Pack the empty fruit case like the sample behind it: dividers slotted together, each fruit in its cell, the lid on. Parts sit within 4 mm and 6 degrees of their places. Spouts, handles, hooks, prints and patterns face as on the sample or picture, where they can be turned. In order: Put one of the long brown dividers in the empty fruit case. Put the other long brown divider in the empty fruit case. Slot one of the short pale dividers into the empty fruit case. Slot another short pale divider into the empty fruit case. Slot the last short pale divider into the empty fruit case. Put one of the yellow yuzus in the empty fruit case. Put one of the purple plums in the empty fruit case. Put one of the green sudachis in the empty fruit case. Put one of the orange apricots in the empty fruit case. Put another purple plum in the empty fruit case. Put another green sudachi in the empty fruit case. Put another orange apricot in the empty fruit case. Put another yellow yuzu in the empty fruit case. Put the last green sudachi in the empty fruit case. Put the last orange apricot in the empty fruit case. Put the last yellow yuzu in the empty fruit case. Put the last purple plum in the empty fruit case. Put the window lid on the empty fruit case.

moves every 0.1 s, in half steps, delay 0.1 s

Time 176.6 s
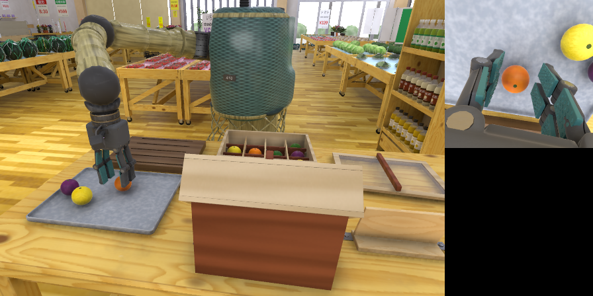C525 R432590404500600500403500524049e390509514

R500510500
R500512500
R500512500
R502510500
hold
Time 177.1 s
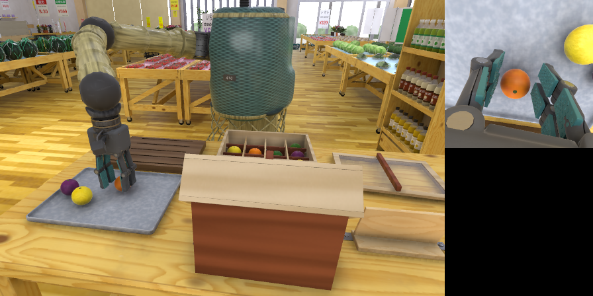C525 R432594403500600500403500524049e390511513

R500502502
R500500502500500500489
hold
hold
hold
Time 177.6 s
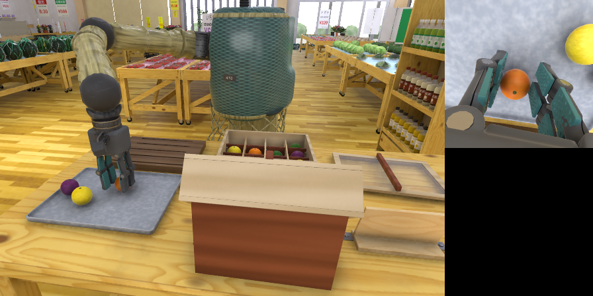C525 R432594404500600500403500524041e390511513

hold
hold
R500478500
R502452502
R515422506
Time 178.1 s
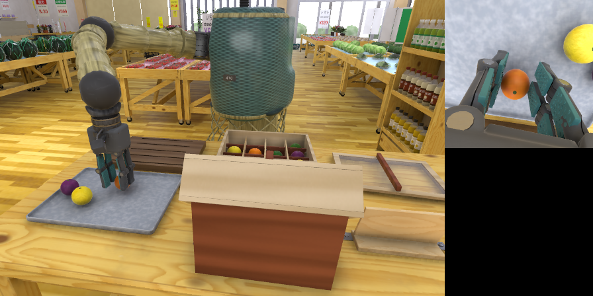C525 R432591404500600500403500524039e390511514

R536410516
R566426532500498500500
R596454546
R611480553500498500500
R618494554502496500500
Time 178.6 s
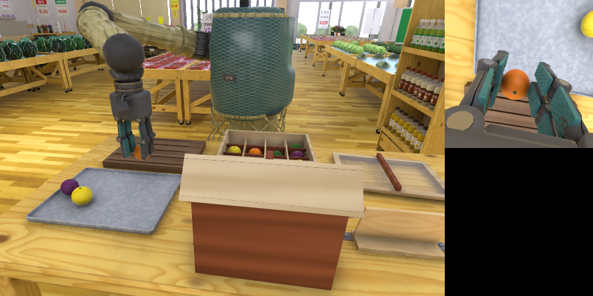C525 R449573412500600499403500523039e391499516

R618500554502496500500
R616500554
R618500558500498500500
R618500556
R618500554502496498500
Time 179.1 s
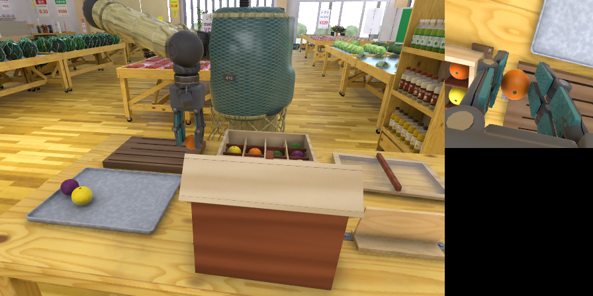C525 R484573429499600499402499521039e400492511

R616500554
R616500556
R618500556500498500500
R618500556500496500500
R616500556
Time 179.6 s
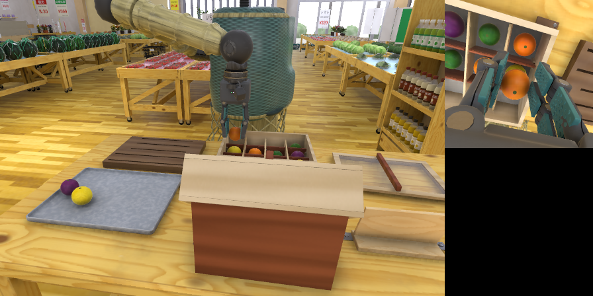C525 R512573443499600499402499518039e411488505

R616500554502498498500
R613502552500496498500
R596518546
R573538535
R541552519e538518481
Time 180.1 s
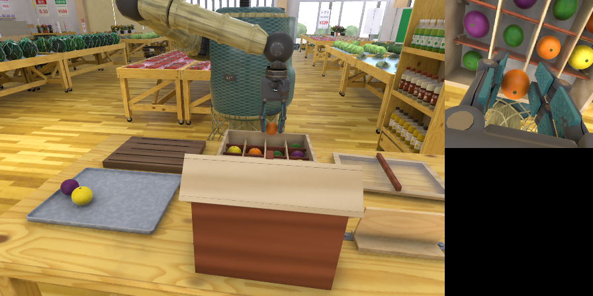C525 R541576457499600499401499516039e431486497

R515556508
R500546502
R498532500
R498516500
R500504500
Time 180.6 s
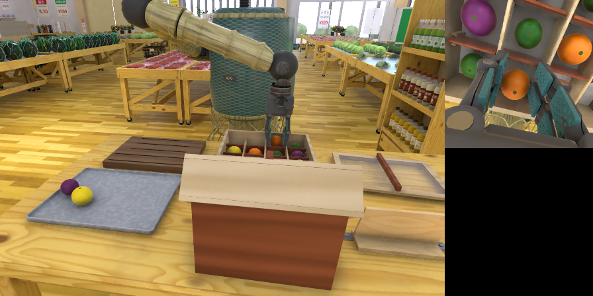C525 R545588458500600499401500516039e437491493

hold
hold
R500500500502500500500
R500500500502500500506
hold
R500498500
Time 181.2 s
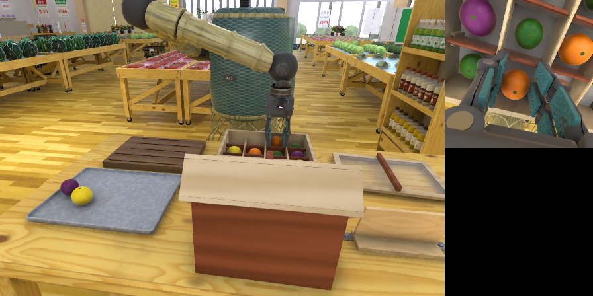C525 R545588458500600500401500516042e436492493

hold
R500496500
R498478500
R492458497
R461454481
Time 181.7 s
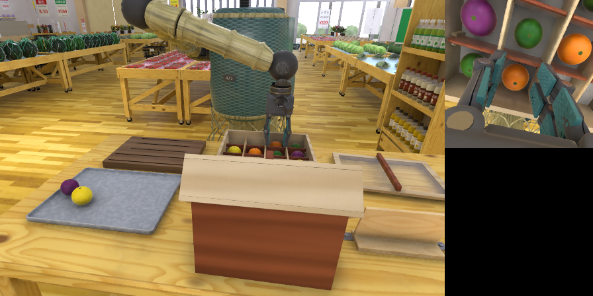C525 R544586458500600500401500516046e436491494

R427462463500502500507
R401480448500504500500
R392494445500504500500
R388502443500504500500
R388502441500504502500
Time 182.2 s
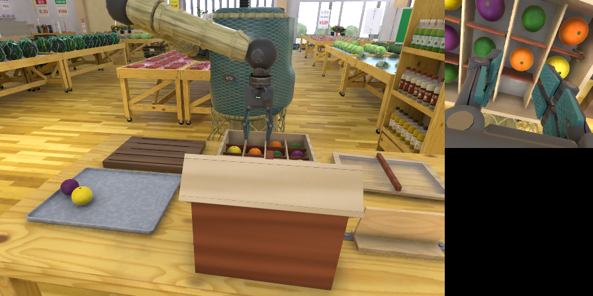C525 R521578446500600500402500518053e417490502

R386502442500504502500
R388502441500504500500
R388502443500506500500
R386502444
R388500443498504502500
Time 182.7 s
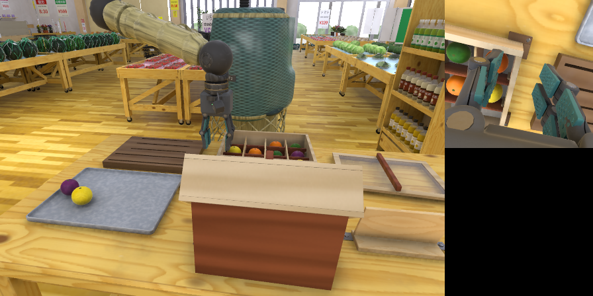C525 R493579431501600501402500522053e404494507

R390500441498504502500
R388502441498504500500
R388502441500506500500
R388500443
R390502443498504502500
